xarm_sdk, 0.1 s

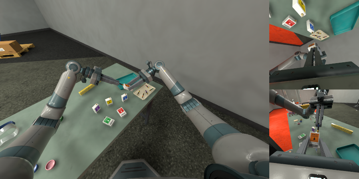R 612 1 160, -30 86 -41, 95 23 -22, 44. L 615 80 198, 8 -83 -55, 100 9 0, 6. Camera 137 -5 610, 70 -5 -71, -7 -100 0
right.set_servo_cartesian([612.5, 1.0, 159.8, -152.1, -62.6, 78.6])
right.set_gripper_position(292)
left.set_servo_cartesian([615.4, 80.3, 198.5, -180.0, 56.5, 95.3])
left.set_gripper_position(40)

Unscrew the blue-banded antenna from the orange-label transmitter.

right.set_servo_cartesian([612.7, 1.0, 160.0, -152.1, -62.8, 78.6])
right.set_gripper_position(226)
left.set_servo_cartesian([615.5, 79.7, 198.4, -136.3, 40.4, 151.1])
left.set_gripper_position(1)
